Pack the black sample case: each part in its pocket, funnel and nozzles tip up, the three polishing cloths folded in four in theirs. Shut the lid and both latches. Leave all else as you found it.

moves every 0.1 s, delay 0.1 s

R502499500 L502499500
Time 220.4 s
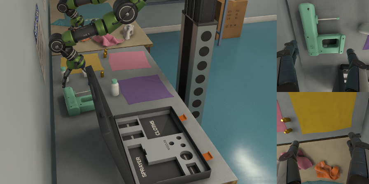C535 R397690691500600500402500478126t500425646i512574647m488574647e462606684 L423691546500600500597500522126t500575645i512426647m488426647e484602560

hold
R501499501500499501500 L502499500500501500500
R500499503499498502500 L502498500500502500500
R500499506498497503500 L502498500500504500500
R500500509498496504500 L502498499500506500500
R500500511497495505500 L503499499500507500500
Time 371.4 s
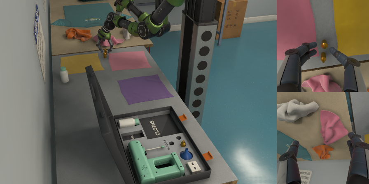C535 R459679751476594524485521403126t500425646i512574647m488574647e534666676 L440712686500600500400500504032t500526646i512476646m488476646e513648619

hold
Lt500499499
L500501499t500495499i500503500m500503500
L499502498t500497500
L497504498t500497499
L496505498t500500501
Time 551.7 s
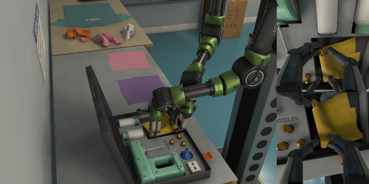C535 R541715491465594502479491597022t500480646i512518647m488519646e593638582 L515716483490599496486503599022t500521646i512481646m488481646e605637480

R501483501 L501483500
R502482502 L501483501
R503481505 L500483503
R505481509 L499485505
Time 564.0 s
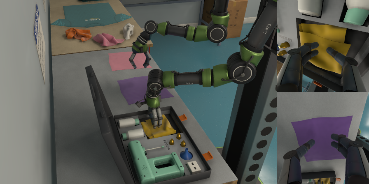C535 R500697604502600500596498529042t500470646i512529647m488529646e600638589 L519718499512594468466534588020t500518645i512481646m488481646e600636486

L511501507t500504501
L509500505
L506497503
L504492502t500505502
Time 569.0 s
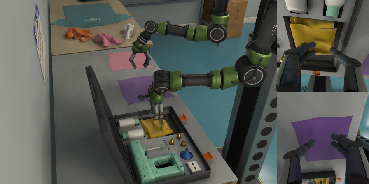C535 R500697604502600500596498529042t500470646i512529647m488529646e600638589 L519709505501600498473502596036t500527646i512474646m488474646e608638483

hold
hold
hold
L504501500
L509504500
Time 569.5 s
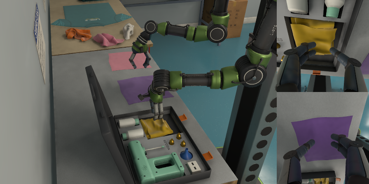C535 R500697604502600500596498529042t500470646i512529647m488529646e600638589 L519709505501600498473502596036t500527646i512474646m488474646e608638483

L516507501
L521510501
L522512501
L520513500
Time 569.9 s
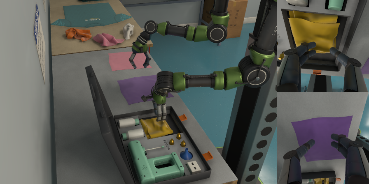C535 R500697604502600500596498529042t500470646i512529647m488529646e600638589 L523711505501600498473502596036t500527646i512474646m488474646e611638483

L514513500
L509514500
L504514500
L502513500
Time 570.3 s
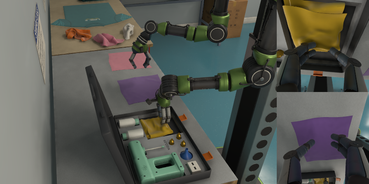C535 R501697604502600500596498529042t500470646i512529647m488529646e600638589 L528716505501600498473502596036t500527646i512474646m488474646e615638483

L502511500
L502508501
L504505501
L506503502
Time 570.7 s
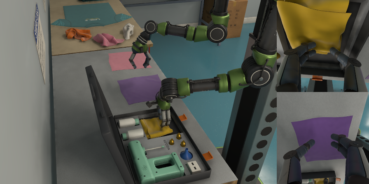C535 R500697604502600500596498529042t500470646i512529647m488529646e600638589 L528719506501600498473502596036t500527646i512474646m488474646e615638483

L509501502
L511501503
L512501503
L512501503
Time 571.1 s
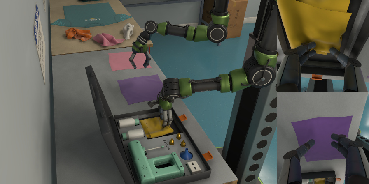C535 R500697604502600500596498529042t500470646i512529647m488529646e600638589 L530720506501600498473502596036t500527645i512474646m488474646e616638483

L510500502
L508498501i500500501
L505494500
L503488500
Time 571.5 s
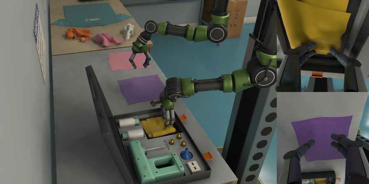C535 R500697604502600500596498529042t500470646i512529647m488529646e600638589 L533719507501600498473502596036t500527645i512474647m488474646e619638483

L501482500
L500479500
L500477500
L500478500
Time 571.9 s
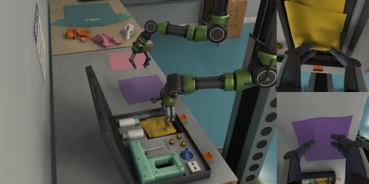C535 R500697604502600500596498529042t500470646i512529647m488529646e600638589 L533714507501600498473502596036t500527646i512474647m488474646e621638483

L500481499
L500485499
hold
hold
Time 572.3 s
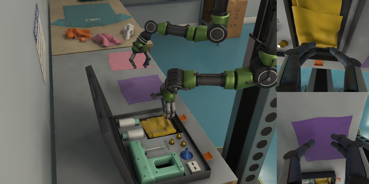C535 R500697604502600500596498529042t500470646i512529647m488529646e600638589 L533708507501600498473502596036t500527646i512474647m488474646e622638483

L501498500
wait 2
L501498500t500502500i500498500m500497501
L500495500t500503500i500497500
L500491501i500497499m500497500
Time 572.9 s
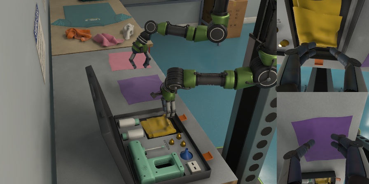C535 R500697604502600500596498529042t500470646i512529647m488529646e600638589 L533708507501600498473502596037t500527646i512474647m488474646e622638483

L499487501
L499484502500501501500
L498482503500503501500
L498481504499507502500
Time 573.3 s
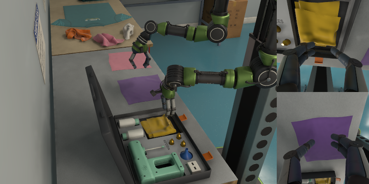C535 R500697604502600500596498529042t500470646i512529647m488529646e600638589 L532704507501600498473502596042t500530646i512471646m488471646e622638482

L497482505498510503500
L497486507497514503500
L497490508497517504500
L497494508496520505500
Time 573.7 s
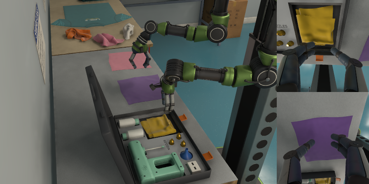C535 R500697604502600500596498529042t500470646i512529647m488529646e600638589 L531699509498600496482503598042t500530646i512471646m488471646e621638483

L498496508496522505500
L498498508496523505500
L498499508496524505500
L498499509496524506500
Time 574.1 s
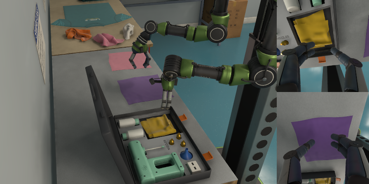C535 R500697604502600500596498529042t500470646i512529647m488529646e600638589 L530697511491599493505508600042t500530646i512471646m488471646e619638483

L498499509496524506500
L498500509496524506500
L499500509496524505500
L499500509496524505500
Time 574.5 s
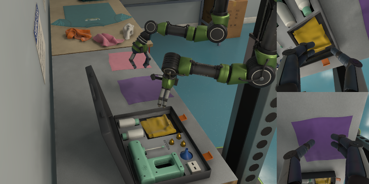C535 R500697604502600500596498529042t500470646i512529647m488529646e600638589 L528697514482598492530513594042t500530646i512471646m488471646e617638483

L498500508496524505500
L498499508496524505500
L498499509496524505500
L498499509496524505500
